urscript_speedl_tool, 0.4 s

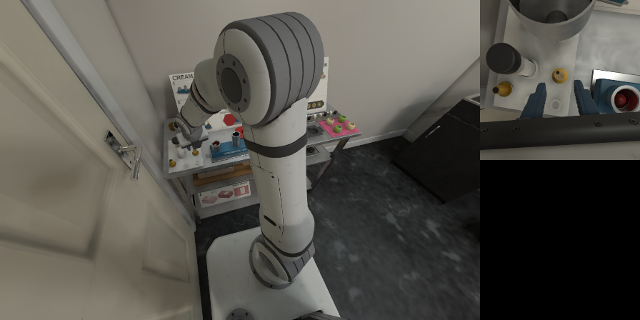R -204 508 505, -21 90 38, 87 0 48, 40. Camera 593, 0 77 64, 100 0 0

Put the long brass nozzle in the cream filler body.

speedl(in_tool([-0.001, -0.003, 0.008, 0.00, 0.00, -0.02]), a=5)
rq_move(163)
